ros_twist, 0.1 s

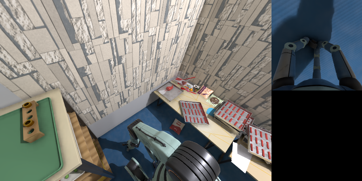R 365 -12 23, 31 14 -94, 40 -92 -1, 20, tips 0 -33 151, 8 6 147, -9 6 147. Base. Camera 82 154 1256, 49 -48 -73, -69 -72 0

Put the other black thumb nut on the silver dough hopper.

twist: {linear: {x: -0.001, y: 0.000, z: 0.008}, angular: {x: 0.00, y: 0.00, z: 0.00}}
gripper: {position: 0.018}
thumb: {thumb_x: 0.000, thumb_y: 0.000, thumb_z: 0.000}
index: {index_x: 0.000, index_y: 0.000, index_z: 0.000}
middle: {middle_x: 0.000, middle_y: 0.000, middle_z: 0.000}
cmd_vel: {linear: {x: 0.000, y: 0.000}, angular: {z: 0.00}}
